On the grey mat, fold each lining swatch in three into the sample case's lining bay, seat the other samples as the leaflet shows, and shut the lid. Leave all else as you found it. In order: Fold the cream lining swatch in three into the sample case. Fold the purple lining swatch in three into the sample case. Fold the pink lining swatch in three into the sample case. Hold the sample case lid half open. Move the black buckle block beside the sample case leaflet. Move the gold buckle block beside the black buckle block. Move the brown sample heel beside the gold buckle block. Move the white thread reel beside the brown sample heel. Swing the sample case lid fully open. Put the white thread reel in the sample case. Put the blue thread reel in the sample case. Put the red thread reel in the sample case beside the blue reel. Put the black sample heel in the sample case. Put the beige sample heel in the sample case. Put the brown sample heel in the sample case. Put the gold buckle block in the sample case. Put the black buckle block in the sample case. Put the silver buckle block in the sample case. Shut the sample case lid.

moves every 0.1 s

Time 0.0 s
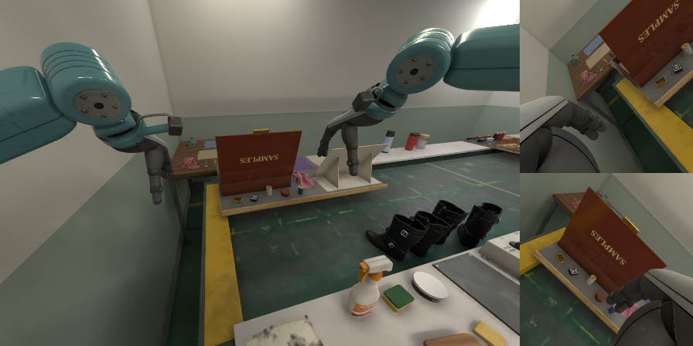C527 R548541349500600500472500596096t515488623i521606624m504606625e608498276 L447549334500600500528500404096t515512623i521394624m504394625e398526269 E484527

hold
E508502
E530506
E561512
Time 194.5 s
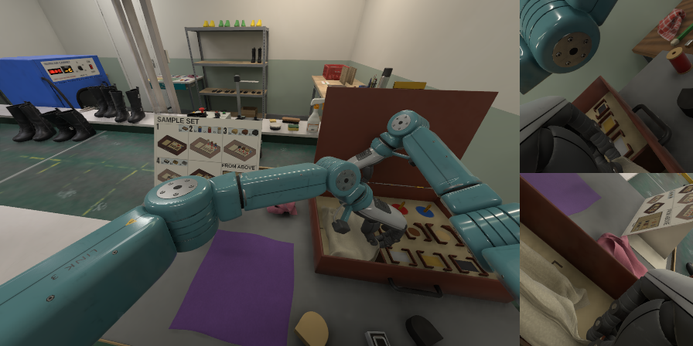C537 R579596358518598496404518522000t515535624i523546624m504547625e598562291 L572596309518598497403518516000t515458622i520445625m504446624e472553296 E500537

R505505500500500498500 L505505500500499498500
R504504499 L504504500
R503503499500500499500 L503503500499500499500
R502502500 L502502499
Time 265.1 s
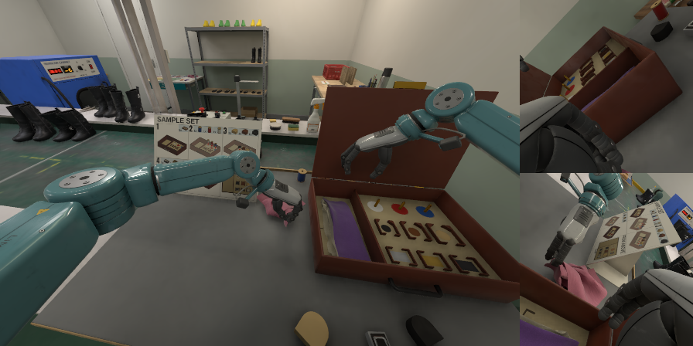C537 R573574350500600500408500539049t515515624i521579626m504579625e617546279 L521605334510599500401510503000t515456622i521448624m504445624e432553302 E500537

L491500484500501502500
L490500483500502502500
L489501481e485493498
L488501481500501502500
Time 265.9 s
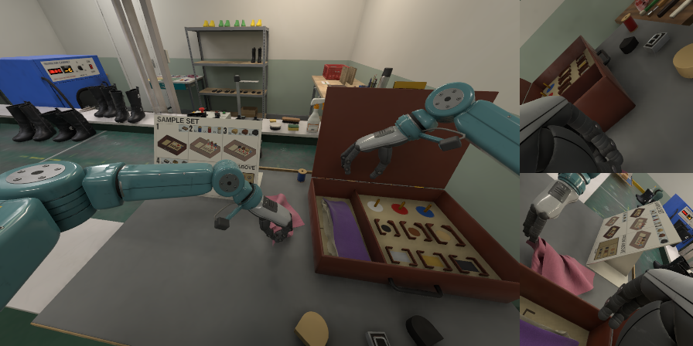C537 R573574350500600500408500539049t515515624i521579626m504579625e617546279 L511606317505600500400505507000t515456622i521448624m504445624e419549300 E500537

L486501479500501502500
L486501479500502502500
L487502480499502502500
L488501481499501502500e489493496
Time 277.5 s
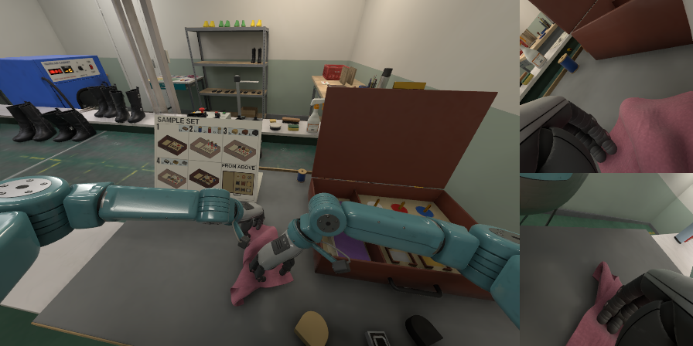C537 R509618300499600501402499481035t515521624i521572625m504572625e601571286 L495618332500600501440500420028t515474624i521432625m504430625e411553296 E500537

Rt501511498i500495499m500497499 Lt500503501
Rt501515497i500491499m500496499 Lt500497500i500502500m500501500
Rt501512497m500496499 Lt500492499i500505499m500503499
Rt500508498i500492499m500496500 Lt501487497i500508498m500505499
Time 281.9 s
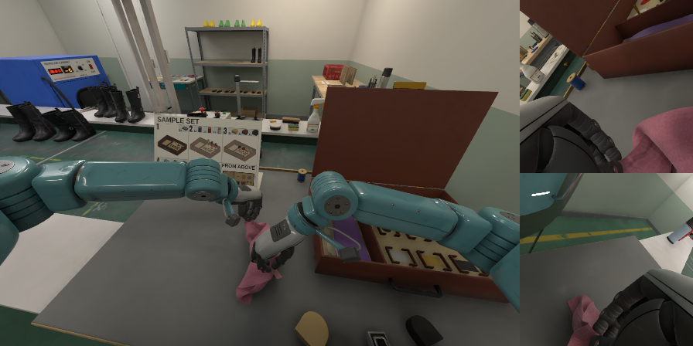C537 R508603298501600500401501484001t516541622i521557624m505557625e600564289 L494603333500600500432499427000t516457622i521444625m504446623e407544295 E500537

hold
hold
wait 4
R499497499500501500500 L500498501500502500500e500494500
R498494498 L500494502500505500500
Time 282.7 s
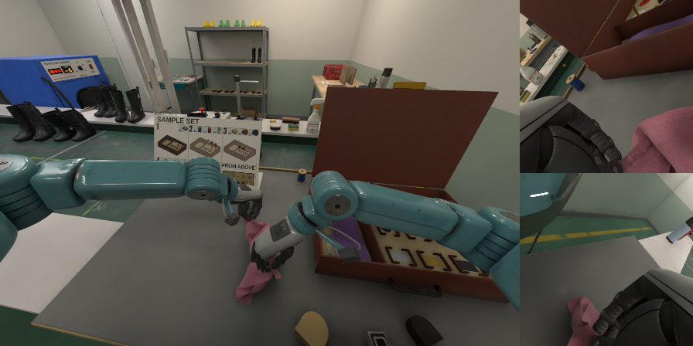C537 R508602298501600500401501485001t516541622i521557624m505557625e600564289 L494602333500600499430499428000t516457622i521444625m504446623e407543295 E500537

R497492498500502500500 L500491503500506500500
R497491498 L500491504500506500500
R497490498500502500500 L500491504500506500500
R496489498 L500489503500507500500
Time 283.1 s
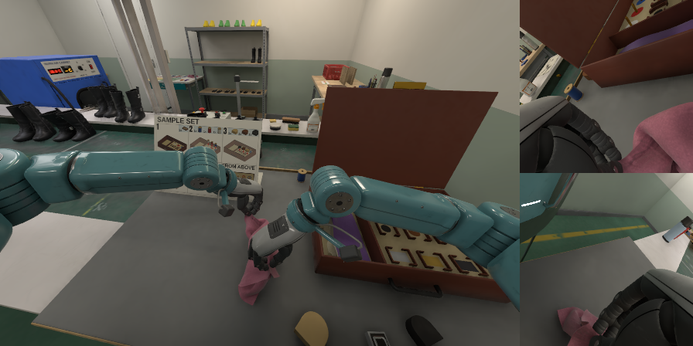C537 R507598297501600500401501488001t516541622i521557624m505557625e599563290 L494598335500600499424499435000t516457622i521444625m504446623e407541295 E500537

R495488498500501500500 L499488503500508500500
R494487498500502500500 L499487504500508500500
R493486498 L499486504500508500500
R492485498500502500500 L499486504500509500500
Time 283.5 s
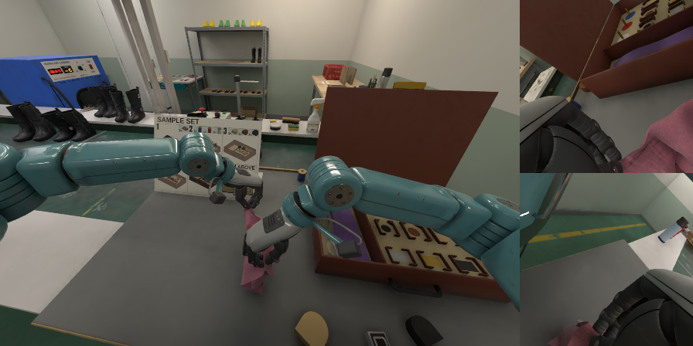C537 R504592296501600500401501490001t516541622i521557624m505557625e597560292 L493592336499600500416499445000t516457622i521444625m504446623e407538295 E500537

R492485498499503500500 L499485505500510500500
R491485498 L498484505500510500500
R490483499500502501500 L498483504500510499500
R490482498500503501500 L498482504500510500500
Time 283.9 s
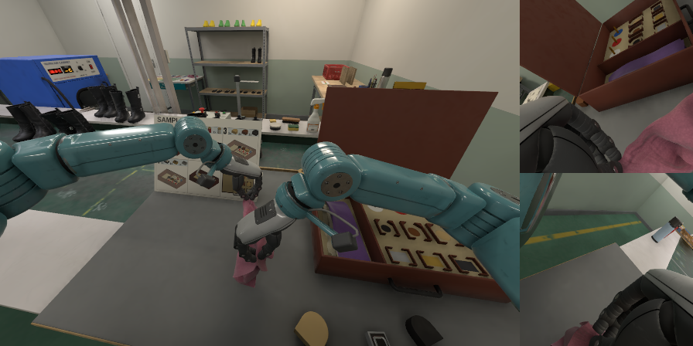C537 R500585296500600499400500493001t516541622i521557624m505557625e593556295 L493585338500600500409500458000t516457622i521444625m504446623e407537295 E500537

R489480498500503500500 L497480505500509500500
R487478499500503500500e487482509 L496478506500509500500e503492501
R485476500500504500500 L494476506500509500500e502491500
R485475499500504500500 L493474506500510500500e504492501
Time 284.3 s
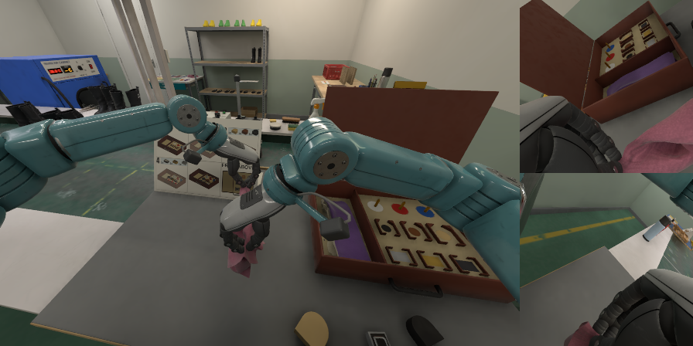C537 R494575295500600499400500499001t516541622i521557624m505557625e587549298 L491575340500600500404500471000t516457622i521444625m504446623e408534295 E500537

R484474499500504500500 L492475506500510500500
R482476500500504500500 L491477505500510500500
R481479501500504500500 L490479506500510500500
R480483501500504500500 L489483506500509500500
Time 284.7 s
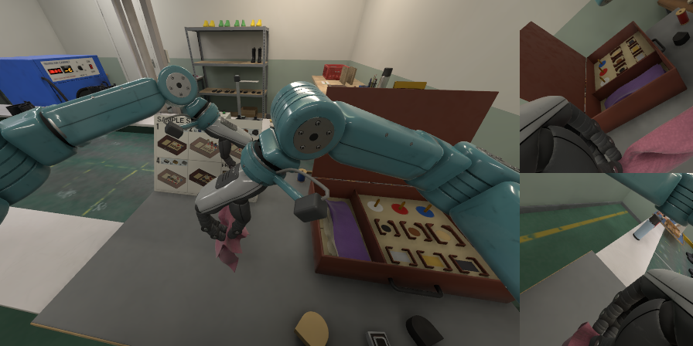C537 R486565295501600499400501505001t516541622i521557624m505557625e579542301 L487565343500600500401500486000t516457622i521444625m504446623e410532296 E500537

R480488502501503501500 L488488505500508501500
R480493503501503501500 L488493504500508501500
R479497503500503500500 L486496504500506500500
R478498503500502500500 L484499504500505500500
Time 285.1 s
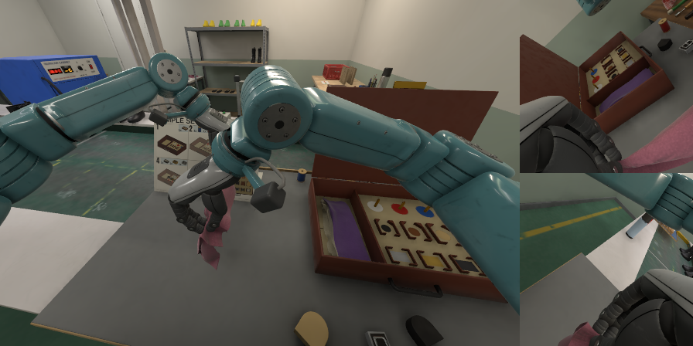C537 R477562296501600499400501509001t516541622i521557624m505557625e570538303 L481562345500600500400500497000t516457622i521444625m504446623e411532296 E500537

R476499503500502500500 L482499505500504500500
R476499504 L482499504500504500500
R477499504500501500500 L480499504500504500500
R477499503500502501500 L480499504500504500500e494497496
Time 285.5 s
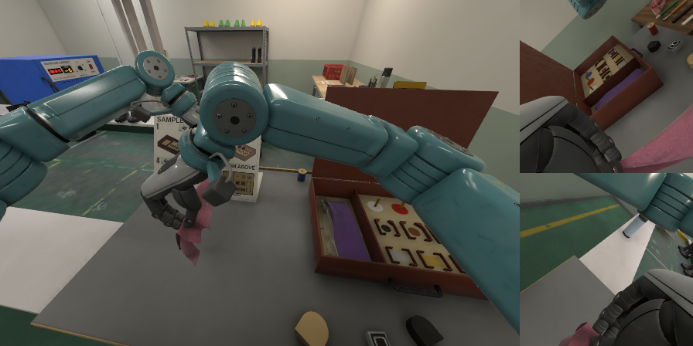C537 R467562298501600499401501511001t516541622i521557624m505557625e560536303 L472562346500600500400500503000t516457622i521444625m504446623e409533295 E500537

R477499503 L480499504500504500500e496497498
R477500503501501500500 L480499504500503501500
R478500503501501500500e482489497 L481500504500503501500
R480499503500501500500e486483496 L482500504500503500500
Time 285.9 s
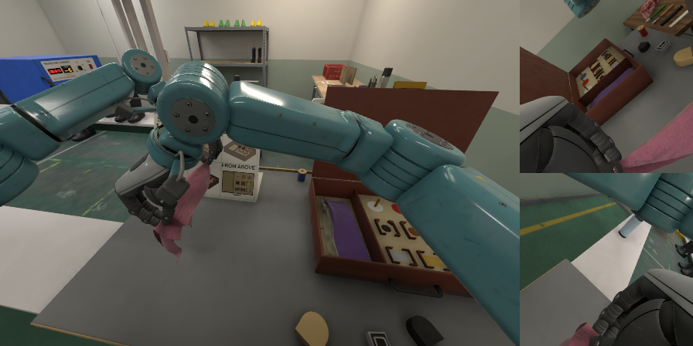C537 R457561299501600500401501513001t516541622i521557624m505557625e551533302 L464561348500600500400500508000t516457622i521444625m504446623e407532294 E500537

R482500502500501500500e487481495 L484500503500503500500
R484500502t501509497e489484495 L486500502
R491500502500501501500 L491500501500501500500
R497500501
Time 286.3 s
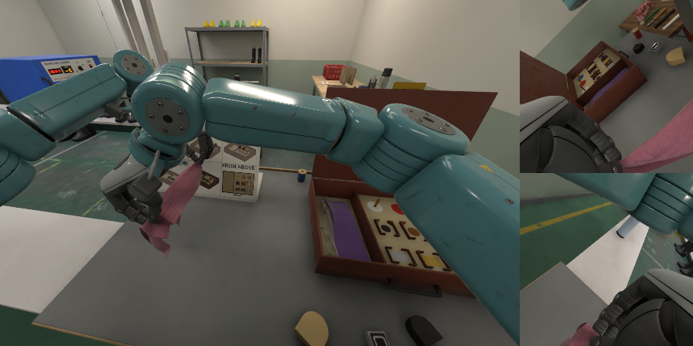C537 R452562300500600499401500514001t516541623i521557624m505557625e547528301 L459562349500600500401500511000t516457622i521444625m504446623e406532294 E500537

hold
Rm500496498
hold
hold
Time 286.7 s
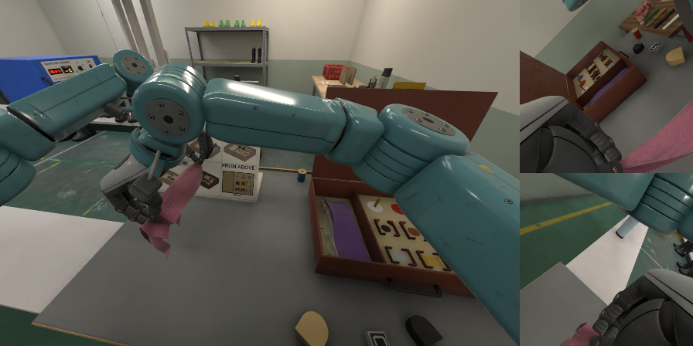C537 R452562300500600500401500515001t515541623i521557624m504557625e547528301 L459562349500600500401500511000t516457622i521444625m504446623e406532294 E500537

hold
hold
hold
hold
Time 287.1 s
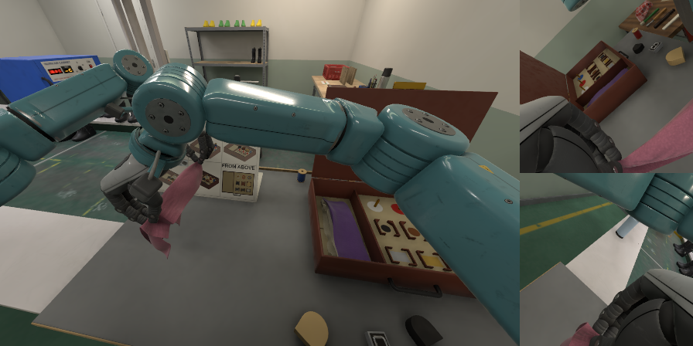C537 R452562300500600499401500515001t515541623i521557624m504557625e547528301 L459562349500600500401500511000t516457622i521444625m504446623e406532294 E500537

hold
hold
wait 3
R500501499 L500501500
R500503499e501493499 L500503500
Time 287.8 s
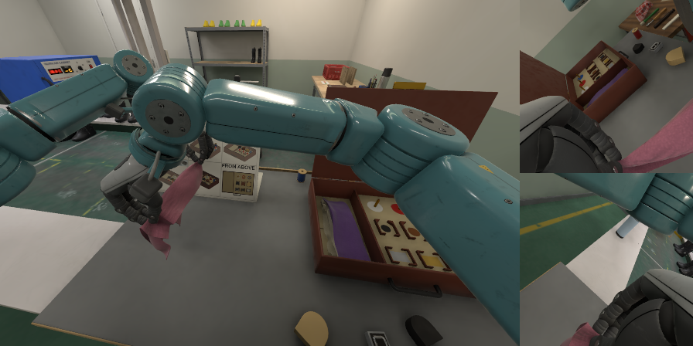C537 R452562300500600499401500515001t515541623i521557624m504557625e547528301 L459562349500600500401500511000t516457622i521444625m504446623e406532294 E500537

R500504499e502493499 L500504500
R501503500e502493499 L500504500
R501504499e503493499 L501504500
R501505499e502494499 L501505500
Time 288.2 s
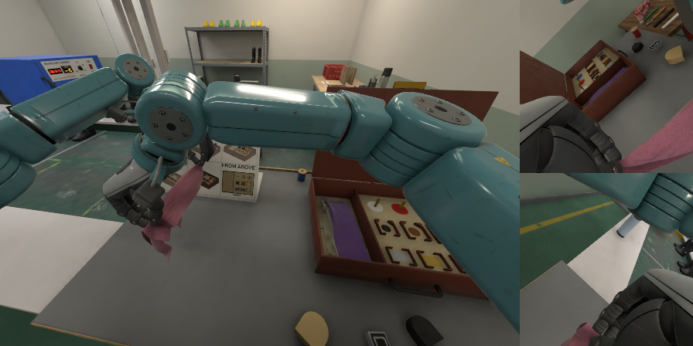C537 R452564300500600500401500515001t515541623i521557624m504557625e548524300 L459564349500600500401500511000t516457622i521444625m504446623e406533294 E500537

R501504500e500495499 L501505500
R501505500e501495499 L501505500
R501506499e502498500 L501505500
R502506499e502502501 L501506500
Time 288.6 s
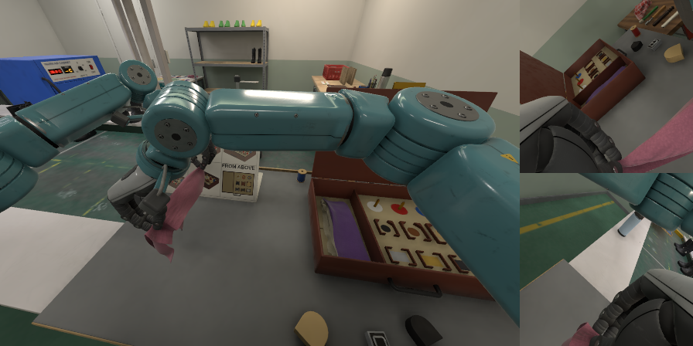C537 R453566300500600499401500515001t515541623i521557624m504557625e549523300 L460566349500600500401500511000t516457622i521444625m504446623e405534294 E500537

R502505499 L502506500
R502505499501500500500 L502505500
R502507499 L502506499
R503507499 L503507500
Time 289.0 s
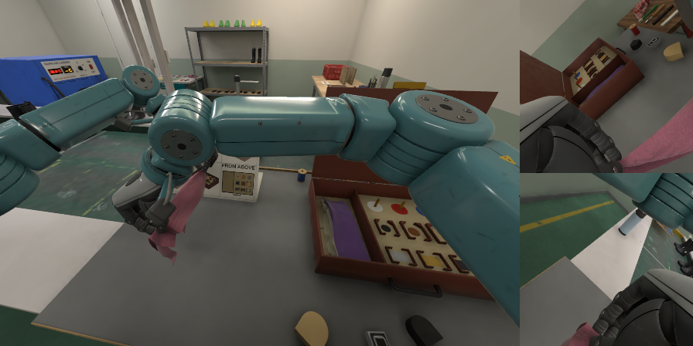C537 R454569299500600500401500515001t515541623i521557624m504557625e550524300 L461569348500600500401500511000t516457622i521444625m504446623e405536294 E500537

R503507499 L503508500501500501500
R503507499 L503507500
R504507499 L503507500500500500500
R505508499e506510503 L505508500
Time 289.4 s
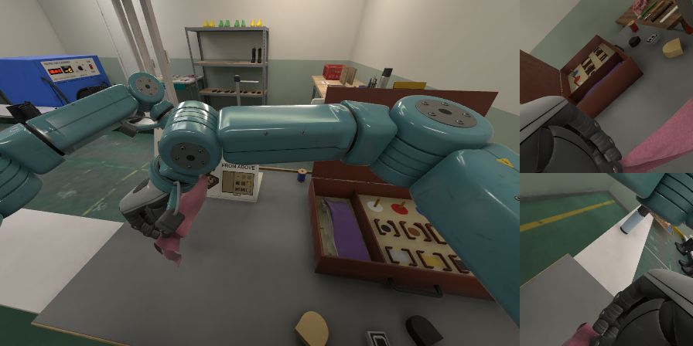C537 R455572299500600500401500515001t515541623i521557624m504557625e551525301 L462572348500600500401500511000t516457622i521444625m504446623e405537294 E500537

R506508500 L506508499
R507508499 L507508499
R508508498 L508508499
R509509498 L509509498
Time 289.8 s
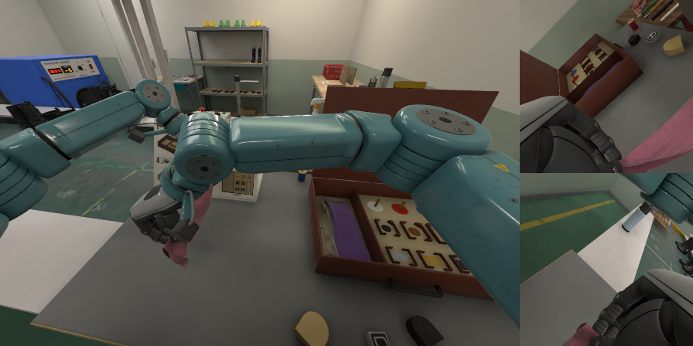C537 R458575298500600501401500515001t515541623i521557624m504557625e554528302 L465575348499600500401499511000t516457622i521444625m504446623e406539295 E500537

R510509499 L510509498
R510509499 L511509499
R511509498 L511509499
R512510498 L512510498
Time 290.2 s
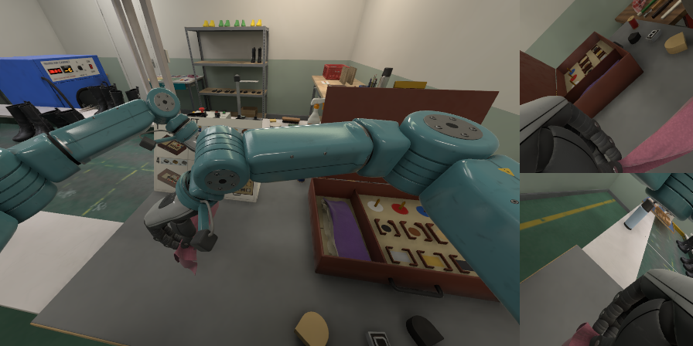C537 R463579298500600500401500515001t515541623i521557624m504557625e559530302 L470579347499600500401499511000t516457622i521444625m504446623e407541295 E500537

R513510498 L512510498e504501502
R513509498 L513510499
R513509498 L513509499
R513510498 L514510498
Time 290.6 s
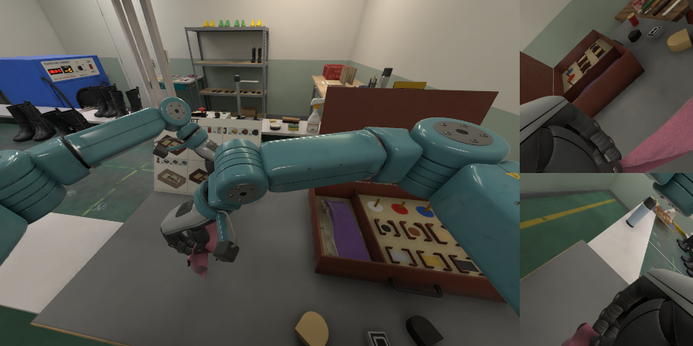C537 R469583297500600500401500515001t515541623i521557624m504557625e564533303 L476584346499600500401499511000t516457622i521444625m504446623e409542296 E500537

R513510498 L514509498
R513509498 L513509498
R513509498 L513510498
R512509498 L512509498
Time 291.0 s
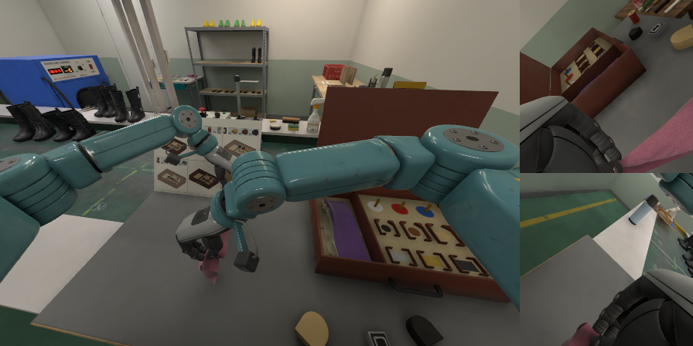C537 R474588296500600500401500515001t515541623i521557624m504557625e570535303 L481588345499600500401499511000t516457622i521444625m504446623e412544298 E500537

R508506499 L507505499
hold
L500500500
hold
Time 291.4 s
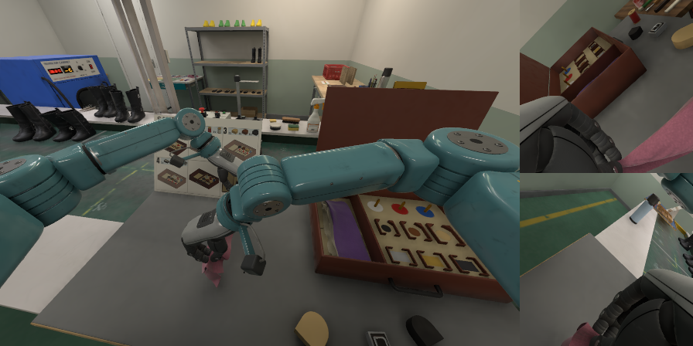C537 R476589296500600500401500515001t515541623i521557624m504557625e572536302 L483589345500600500401500511000t516457622i521444625m504446623e413545298 E500537

hold
R506504499 L506504500
R512508498500499500500 L512508499500500499500
R515509498e515503498 L516510498
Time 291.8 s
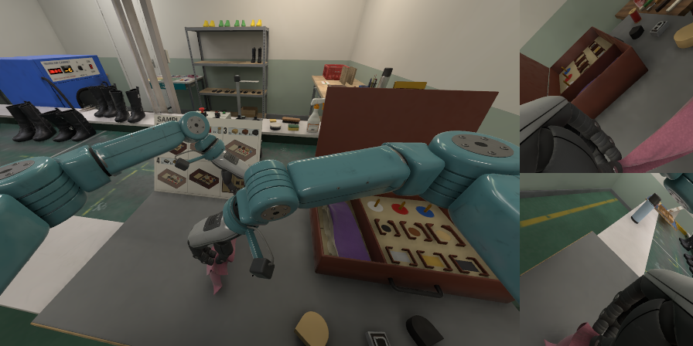C537 R479591296500600500401500514001t515541623i521557624m504557625e574537302 L486591345500600500401500511000t516457622i521444625m504446623e414546298 E500537

R516509498e515501497 L516510498
R517509497 L517509497
R518509497 L517508497
R518509497 L518509498
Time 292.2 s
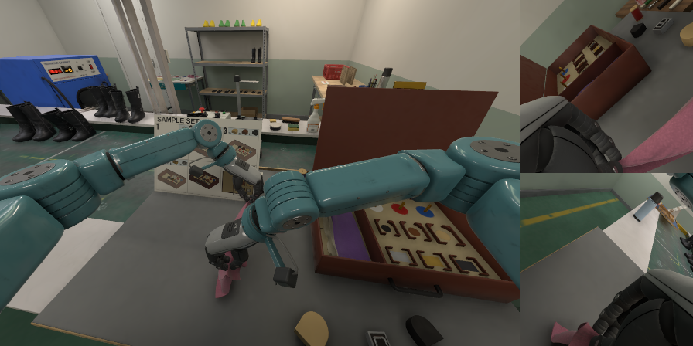C537 R486595295500600500401500514001t515541623i521557624m504557625e581539301 L493595344500600500401500511000t516457622i521444625m504446623e419548300 E500537

R518509497 L518509498e512501503
R517508497 L518509497
R517508498 L517508498
R516509498 L516509498
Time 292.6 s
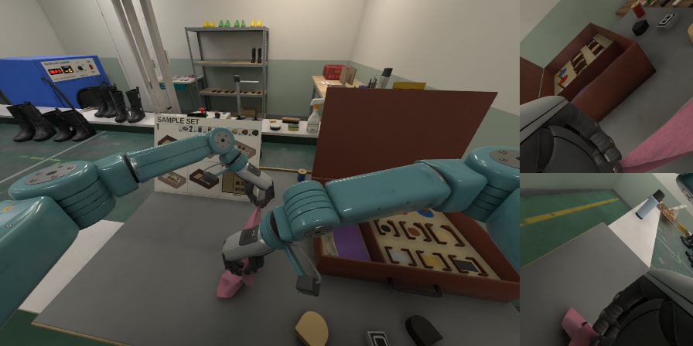C537 R494599294500600500401500514001t515541623i521557624m504557625e589541298 L501599343500600500401500511000t516457622i521444625m504446623e424550301 E500537

R515509498 L515508498
R514508498 L514508498
R512507498 L512508498
R511508498 L511508499
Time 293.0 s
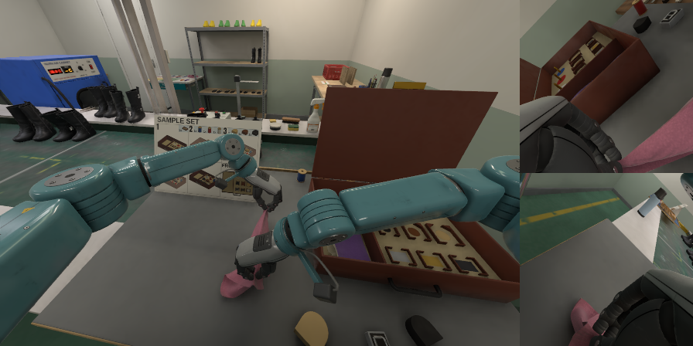C537 R500602293500600500401500514001t515541623i521557624m504557625e595543296 L507602342500600500401500511000t516457622i521444625m504446623e429552302 E500537

R509508498 L509508499
R507508498 L508508499
R506507499 L505507499
R504507500 L504507500
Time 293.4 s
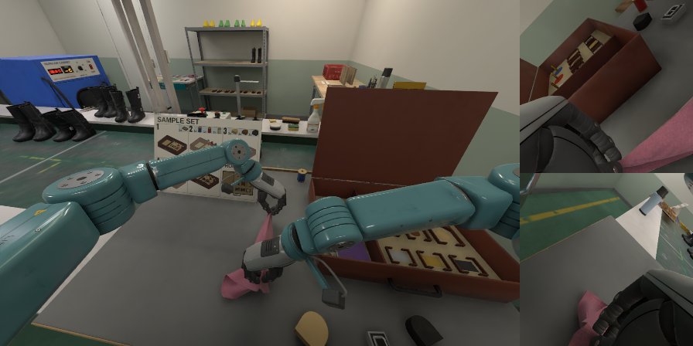C537 R503605292500600500401500514001t515541623i521557624m504557625e598546294 L510606342500600500401500511000t516457622i521444625m504446623e431553302 E500537

R503508500 L503507500
R502508500 L502508500
R502507500 L502508500
R502506500 L502507500
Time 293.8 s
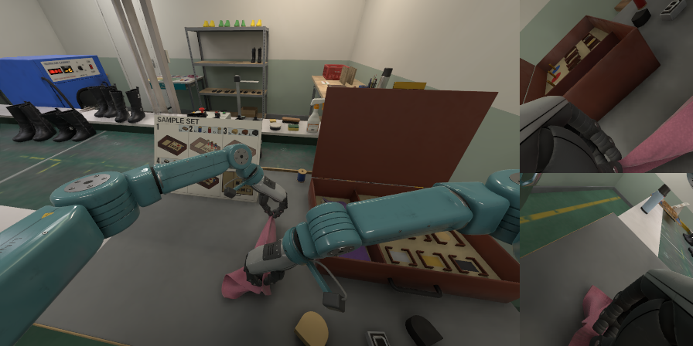C537 R504609292500600500401500514001t515541623i521557624m504557625e599548293 L511609341500600500401500511000t516457622i521444625m504446623e433555302 E500537

R501506500 L501506500
R501507499 L501506500
R501507499 L501506500
R501506499 L501506500
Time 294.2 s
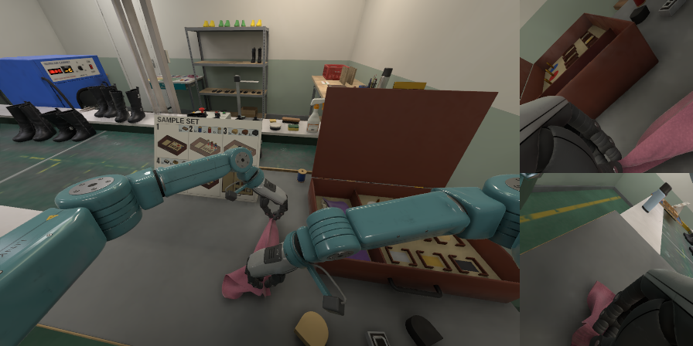C537 R504612292500600500401500514001t515541623i521557624m504557625e599550293 L511612341500600500401500511000t516457622i521444625m504446623e434557302 E500537

R501505500 L501506500e501499501
R501505500 L501506500
R501505500e500500500 L501505500
R500505500 L501505500
